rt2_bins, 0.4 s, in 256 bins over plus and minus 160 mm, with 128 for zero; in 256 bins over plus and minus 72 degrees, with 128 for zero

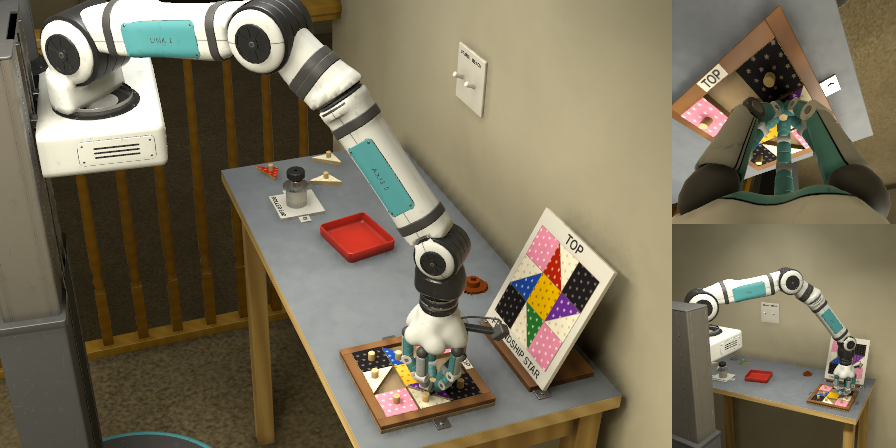R 539 -410 36, 0 0 -100, -99 -13 0, 6, tips 0 -11 147, 9 -3 147, 6 8 147, -7 10 147, -12 -4 146. Base. Camera 112 -1512 1060, 20 83 -53, 97 -24 0

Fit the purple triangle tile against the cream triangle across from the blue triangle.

0 128 128 126 128 128 128 255 128 128 128 128 128 128 128 128 128 128 128 128 128 128 128 128 128 128
